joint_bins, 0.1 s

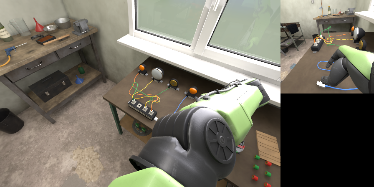R joints -59 64 30 90 89, 31 -586 107, 4 62 -79, 100 -7 -1, 16, tips 15 25 124, 15 69 125, 6 44 74, -10 40 66. Torso joints 748. Base. Head -54 50. Camera 95 -63 719, 37 -52 -76, -81 -58 0

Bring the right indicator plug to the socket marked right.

128 128 128 128 128 45 128 128 128 128 128 128 128 128 128 128 128 128 120 128 128 128 128 128
